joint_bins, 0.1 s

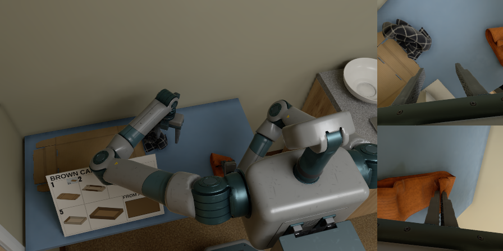R joints 63 -6 -137 103 -162 101 56, 464 22 33, 76 -11 -64, 64 -8 77, 4. L joints 53 43 -63 104 65 -96 23, 572 263 177, 0 0 -100, -50 -87 0, 74. Torso joints 890. Base. Camera -306 437 1550, 55 -17 -82, -24 -97 4

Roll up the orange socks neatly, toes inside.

129 128 129 129 128 128 127 40 128 128 128 128 128 128 128 147 128 128 128 128
